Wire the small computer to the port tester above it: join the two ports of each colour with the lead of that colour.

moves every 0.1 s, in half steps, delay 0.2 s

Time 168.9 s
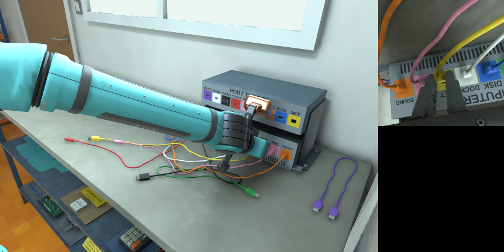C527 R550600410553559561424500565014

hold
R500496502
R503496506
R505496509
R509498511
R510498513
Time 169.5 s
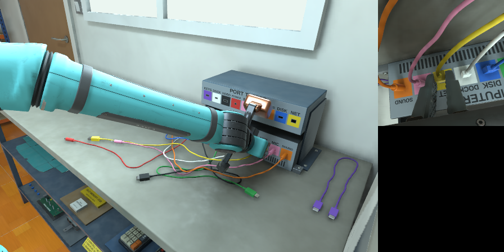C527 R551600411553559561424500565014

hold
R503498506
hold
hold
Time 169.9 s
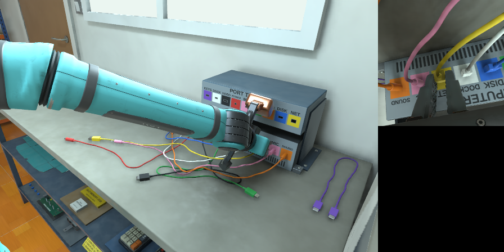C527 R552599413553559561424500565014

hold
R505498507
R511498511
R514498516
R514498518
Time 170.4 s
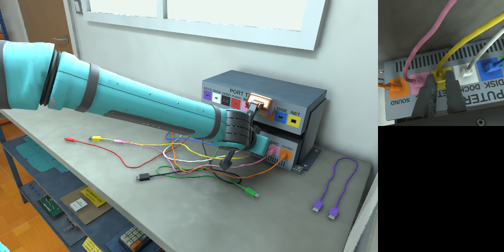C527 R553599413553559561424500565014

hold
R508498513502500498500
hold
hold
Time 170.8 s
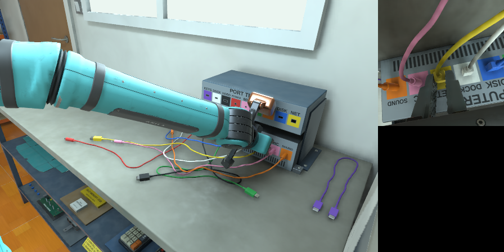C527 R554600415552560561424500565014

hold
R503498504
R500498500
R498498498
R496498498
hold
